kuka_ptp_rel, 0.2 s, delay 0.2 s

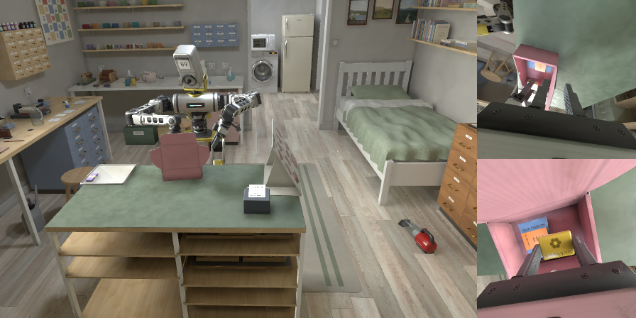R joints 89 28 -86 96 -104 87 -115, 499 -81 921, 25 1 -97, 6 -100 0, 59. L joints 108 32 -105 63 -49 76 -57, 566 133 1021, 2 -50 -87, 99 10 -3, 30. Torso joints 357. Base. Camera 2218 257 1704, -91 0 -42, 2 100 -3

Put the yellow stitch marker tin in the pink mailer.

R: PTP_REL {A1 0.01, A2 -2.69, A3 -0.20, A4 -1.82, A5 -0.15, A6 0.09, A7 0.62}
R: GRIP(56.3)
